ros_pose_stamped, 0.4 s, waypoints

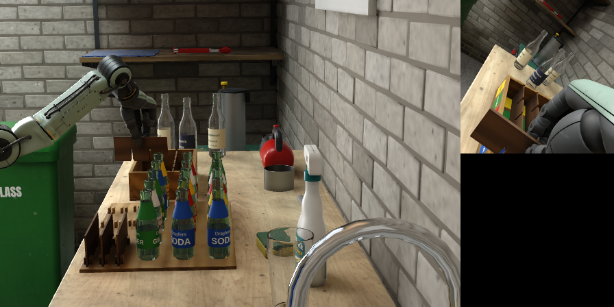R 528 -349 1069, 16 -5 -99, 99 0 16, 0, tips 19 48 148, 30 66 150, 8 66 149, -13 52 67. Base. Camera -1303 -1178 1466, 93 29 -22, 29 -96 -1
pose: {position: {x: 0.5283, y: -0.3490, z: 1.0685}, orientation: {x: 0.705, y: 0.705, z: 0.041, w: 0.074}}
gripper: {position: 0.0000}
thumb: {thumb_x: 0.0192, thumb_y: 0.0481, thumb_z: 0.1484}
index: {index_x: 0.0302, index_y: 0.0657, index_z: 0.1498}
middle: {middle_x: 0.0085, middle_y: 0.0657, middle_z: 0.1494}
ring: {ring_x: -0.0135, ring_y: 0.0521, ring_z: 0.0673}
base: {forward: 0.0000, left: 0.0000, turn_left: 0.000}

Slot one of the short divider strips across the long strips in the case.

pose: {position: {x: 0.5651, y: -0.3921, z: 1.0700}, orientation: {x: 0.603, y: 0.794, z: 0.048, w: 0.067}}
thumb: {thumb_x: 0.0222, thumb_y: 0.0705, thumb_z: 0.1397}
index: {index_x: 0.0287, index_y: 0.0563, index_z: 0.1460}
middle: {middle_x: 0.0074, middle_y: 0.0557, middle_z: 0.1446}
ring: {ring_x: -0.0135, ring_y: 0.0522, ring_z: 0.0673}
base: {forward: 0.0002, left: 0.0000, turn_left: 0.001}
